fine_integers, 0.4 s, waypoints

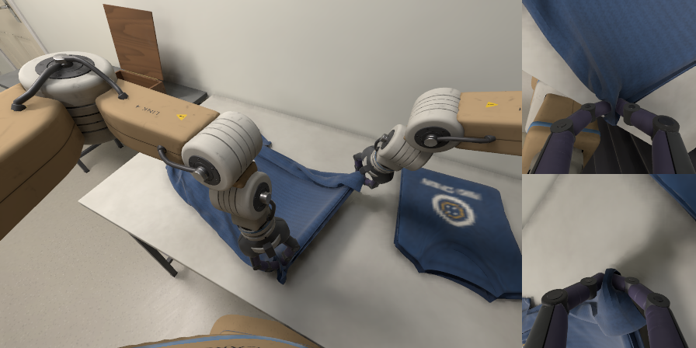R 545 -209 104, 50 -3 -87, -76 -50 -42, 0, tips 0 -10 144, 0 6 143. L 263 0 102, -5 -28 -96, 49 -85 22, 0, tips 0 13 144, 0 -4 143. Base. Head 9 49. Camera 99 11 573, 65 10 -75, 15 -99 0
54489,-20916,10365,-24444,14265,-6695,0,0,-1005,14414,0,627,14304,26281,8,10156,27870,7145,-1687,5,0,1300,14439,0,-365,14272,0,0,0,1500,8495

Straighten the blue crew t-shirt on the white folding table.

52465,-24256,6865,-25024,14299,-6361,0,0,1589,12848,0,-2784,11894,23688,-2913,6656,28143,7205,-2316,0,0,-1410,12905,0,2853,11923,-9,-14,-3,1320,8324
